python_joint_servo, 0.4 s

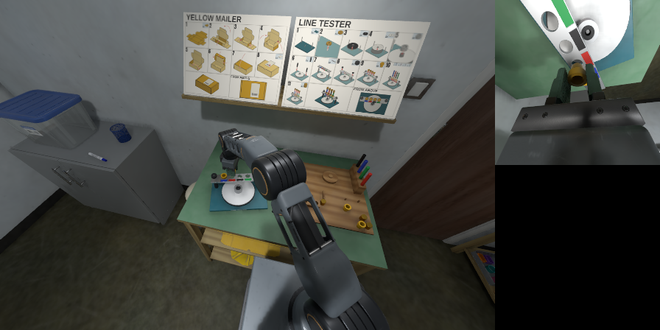R joints -39 54 65 0 62 131, 514 369 149, -1 0 -100, -100 3 1, 28. Torso joints 548. Base. Camera 17 184 773, 65 15 -74, 22 -98 0
arm.servo_j([-0.681, 0.942, 1.128, 0.004, 1.083, 2.282])
arm.gripper.move(0.028)
torso.move(0.548)
base.move(0.000, 0.000, 0.000)

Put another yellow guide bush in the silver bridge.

arm.servo_j([-0.689, 0.979, 1.091, 0.007, 1.078, 2.289])
arm.gripper.move(0.018)
